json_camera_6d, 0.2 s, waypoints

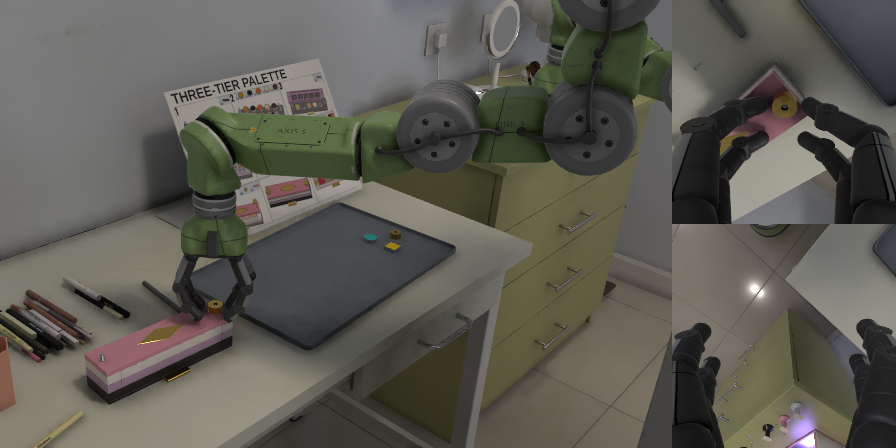R 410 -163 1508, -7 90 44, -100 -5 -4, 126, tips 18 -74 147, 18 74 147, -18 74 147, -18 -74 147. L -178 121 1145, -6 92 38, 100 3 8, 29, tips 19 22 146, 18 -23 147, -18 -22 146, -18 22 146. Base. Camera 695, 6 -90 -44
{"right": {"position": [0.410, -0.163, 1.508], "rotation": [0.016, 0.440, -0.898, -0.998, -0.052, -0.043], "gripper": 0.126, "thumb": [0.018, -0.074, 0.147], "index": [0.018, 0.074, 0.147], "middle": [-0.018, 0.074, 0.147], "ring": [-0.018, -0.074, 0.147]}, "left": {"position": [-0.178, 0.121, 1.145], "rotation": [-0.063, -0.384, 0.921, 0.996, 0.034, 0.082], "gripper": 0.029, "thumb": [0.019, 0.022, 0.146], "index": [0.018, -0.023, 0.147], "middle": [-0.018, -0.022, 0.146], "ring": [-0.018, 0.022, 0.146]}, "base": [0.000, 0.000, 0.000]}

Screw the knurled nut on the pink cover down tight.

{"right": {"position": [0.410, -0.163, 1.507], "rotation": [0.027, 0.441, -0.897, -0.998, -0.044, -0.052], "gripper": 0.126, "thumb": [0.018, -0.074, 0.147], "index": [0.018, 0.074, 0.147], "middle": [-0.018, 0.074, 0.147], "ring": [-0.018, -0.074, 0.147]}, "left": {"position": [-0.170, 0.120, 1.148], "rotation": [-0.523, -0.346, 0.779, 0.852, -0.179, 0.492], "gripper": 0.030, "thumb": [0.019, 0.022, 0.146], "index": [0.018, -0.022, 0.147], "middle": [-0.018, -0.022, 0.147], "ring": [-0.018, 0.022, 0.146]}, "base": [0.001, 0.000, 0.000]}
